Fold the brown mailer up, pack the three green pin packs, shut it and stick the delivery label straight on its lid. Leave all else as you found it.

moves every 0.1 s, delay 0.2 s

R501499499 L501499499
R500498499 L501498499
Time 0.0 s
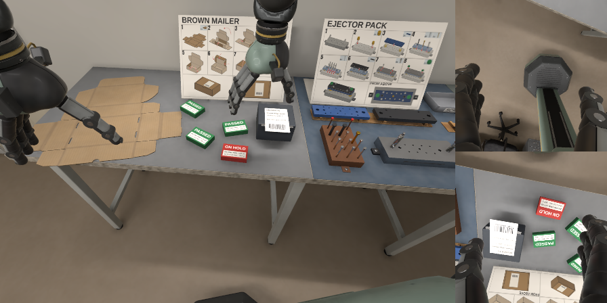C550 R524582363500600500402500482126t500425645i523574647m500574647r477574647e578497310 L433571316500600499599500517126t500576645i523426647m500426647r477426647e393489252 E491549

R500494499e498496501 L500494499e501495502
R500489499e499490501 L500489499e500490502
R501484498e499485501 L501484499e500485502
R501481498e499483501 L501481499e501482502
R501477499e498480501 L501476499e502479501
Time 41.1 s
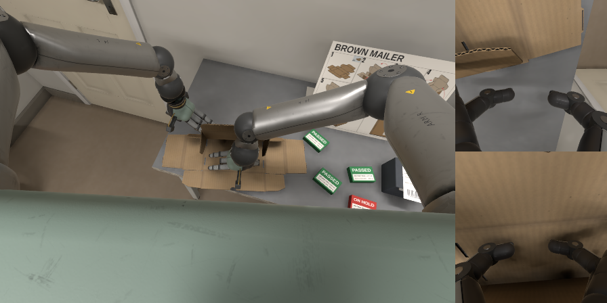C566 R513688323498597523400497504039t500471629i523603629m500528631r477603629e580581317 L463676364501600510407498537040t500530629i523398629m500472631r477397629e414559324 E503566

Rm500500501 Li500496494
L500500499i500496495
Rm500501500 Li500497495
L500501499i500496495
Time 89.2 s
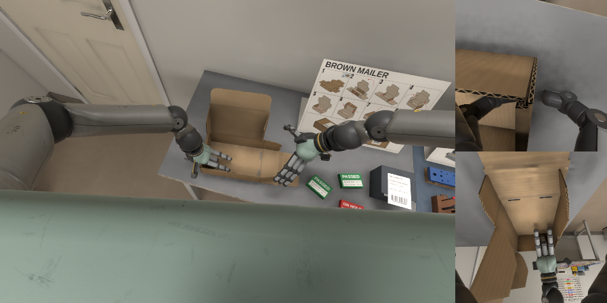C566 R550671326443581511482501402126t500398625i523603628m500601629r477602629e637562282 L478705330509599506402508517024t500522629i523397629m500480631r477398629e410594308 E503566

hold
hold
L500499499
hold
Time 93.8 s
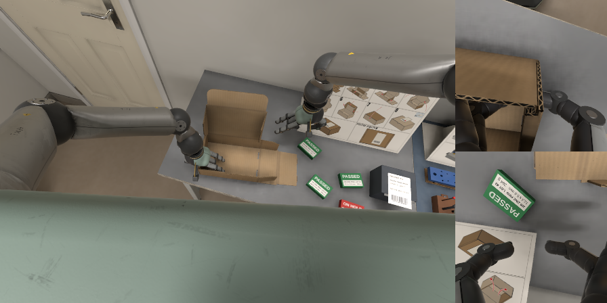C566 R577683358514599504401514509039t500470629i523602630m500527630r477601631e606567311 L476705328503600507400503509005t500511628i523415642m500488629r477419644e411595308 E503566

Lr500502501
R500501497500501500500
R503509488500504500500
R506518479500506500500
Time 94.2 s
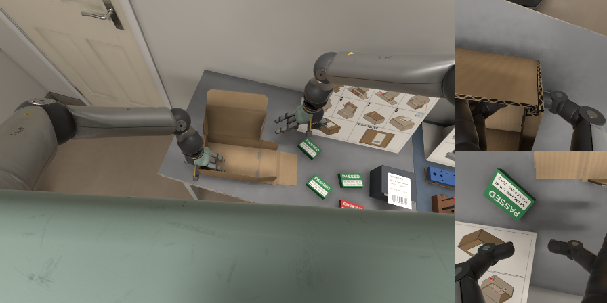C566 R577683358514599504401514509040t500470629i523600631m500528630r477602629e606567311 L476705328503600507400502509005t500511628i523415642m500488629r477419644e411595308 E503566

R504528484e498515496
R500533492e489519500
R495523488e494513499
R492508478
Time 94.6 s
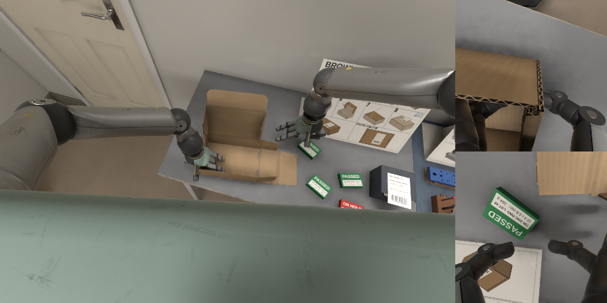C566 R578695352514599503402513515040t500470629i523600631m500528630r477602629e605574309 L476705328503600507400502509005t500511628i523415642m500488629r477420644e411596308 E503566

R488499473
R485498471
R481500472500500502500
R478503476500500503500
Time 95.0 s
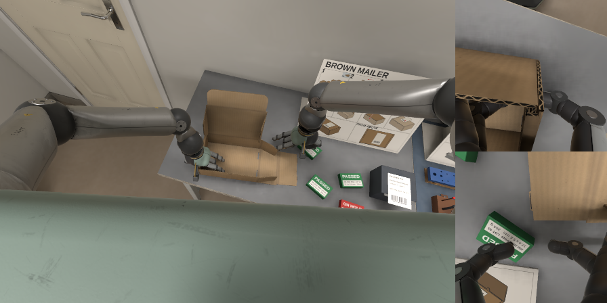C566 R573697341514599503402513515040t500470629i523600631m500528630r477602629e608575307 L476705328503600507400502509005t500511628i523415642m500488629r477420644e411595308 E503566

R475506480501500504500i500504496
R473508485501499504500
R473508491500499503500i500504495e487508505
R472507496500500503500e483508507
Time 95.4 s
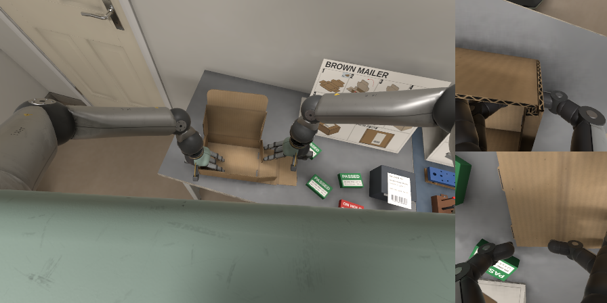C566 R563699333509600504401508515040t500470629i523600631m500528630r477602629e608579306 L476705328503600507400502509005t500511628i523415642m500488629r477420644e411595308 E503566

R473506503i500503497r500502499e482507507
R478505507500500501500i500502498r500502498
R483502511500500501500r500503498
R490499511r500503497
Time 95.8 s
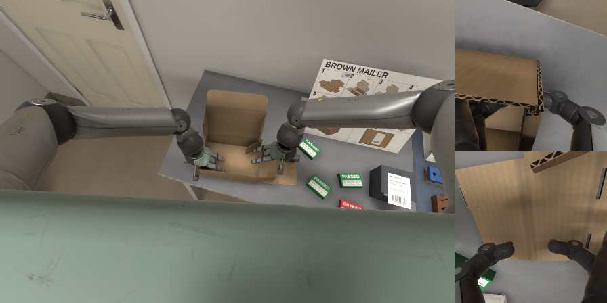C566 R552702333506600504401505515040t500470629i523600631m500528630r477601631e601582308 L476705328503600507400503509005t500511628i523415642m500488629r477420644e411596308 E503566

R505495498
R520491483r500503498
R533488483
R539485490
